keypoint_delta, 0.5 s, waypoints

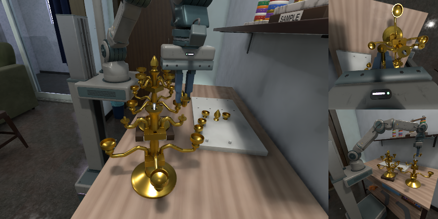R 51 150 366, 0 100 1, -99 0 -12, 11. Base. Camera 439, 2 45 89, 100 -3 0

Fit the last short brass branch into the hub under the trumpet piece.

R452545452491500496512500498 B500500500
